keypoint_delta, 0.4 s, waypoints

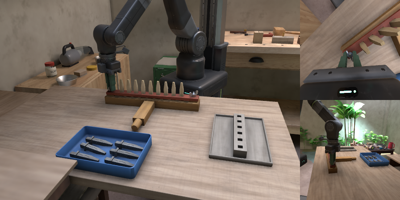R -184 400 1026, 0 100 0, 66 0 -75, 17. Base. Camera 469, -2 41 91, 100 4 0

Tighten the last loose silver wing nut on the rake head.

R500500500529500492471500508 B500500500
